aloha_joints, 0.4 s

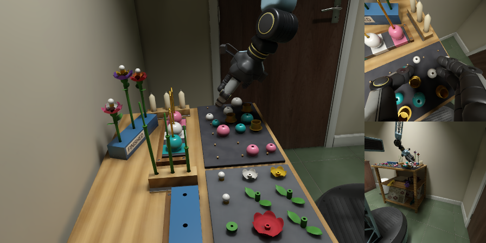R joints 17 42 34 135 57 -45 51, 637 49 894, 53 -21 -82, -30 -95 5, 53, tips 0 -39 176, 30 36 178, 0 37 178, -30 122 160. Torso joints 554. Base. Camera 573 910 1252, 22 -86 -46, -97 -20 -10
[0.289, 0.741, 0.600, 2.356, 0.989, -0.792, 0.890, 0.35, 0.000, -0.039, 0.176, 0.030, 0.036, 0.178, 0.000, 0.037, 0.178, -0.030, 0.122, 0.160, 0.554, 0.000, 0.000, 0.000]

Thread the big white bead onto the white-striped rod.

[0.430, 0.709, 0.574, 2.444, 0.873, -0.783, 0.960, 0.35, 0.000, -0.038, 0.176, 0.030, 0.037, 0.178, 0.000, 0.038, 0.178, -0.030, 0.125, 0.156, 0.553, 0.000, 0.000, 0.000]
